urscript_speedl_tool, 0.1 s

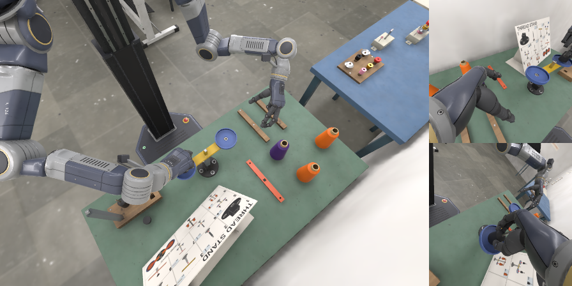R -124 692 218, 7 100 5, 56 -8 82, 23, tips 15 29 124, 24 65 125, 6 68 125, -9 40 63, -21 40 58. L 158 697 429, -56 79 -23, -38 0 93, 96, tips 15 11 124, 24 -103 125, 6 -104 125, -10 -40 66, -22 -39 60. Base. Camera 900, -1 92 40, 100 1 0

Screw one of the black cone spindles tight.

speedl(in_tool([-0.001, -0.003, 0.003, 0.01, 0.01, 0.43]), a=5) # right
rq_move(234) # right
set_thumb([-0.004, -0.049, 0.023]) # right
set_index([0.006, 0.018, 0.009]) # right
set_middle([0.003, 0.015, 0.009]) # right
set_ring([0.000, 0.000, -0.012]) # right
set_little([0.000, 0.000, 0.000]) # right
speedl(in_tool([-0.003, -0.003, 0.000, 0.00, 0.00, 0.00]), a=5) # left
rq_move(0) # left
set_thumb([0.000, 0.000, 0.000]) # left
set_index([0.000, 0.000, 0.000]) # left
set_middle([0.000, 0.000, 0.000]) # left
set_ring([0.000, 0.000, 0.000]) # left
set_little([0.000, 0.000, 0.000]) # left
set_base([0.000, 0.000, 0.00])
